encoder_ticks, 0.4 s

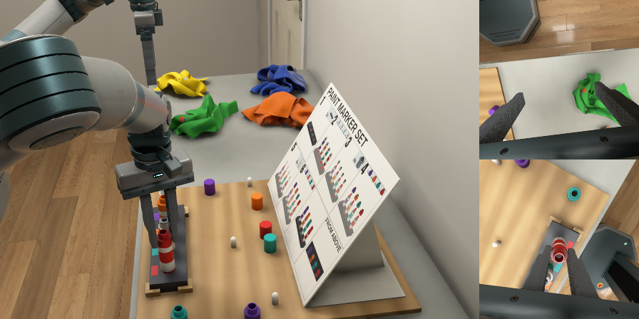R joints 133 32 -130 129 -68 59 153, 455 -161 116, 0 0 -100, -96 -26 0, 29. L joints 116 68 -87 117 -68 109 -127, 456 396 244, 0 0 -100, 0 100 0, 128. Torso joints 583. Camera 496 -974 746, 12 86 -50, 99 -16 -4
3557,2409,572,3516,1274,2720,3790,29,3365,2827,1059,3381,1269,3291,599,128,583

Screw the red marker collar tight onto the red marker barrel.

3560,2407,566,3514,1276,2715,3826,0,3365,2827,1059,3381,1269,3291,599,128,583
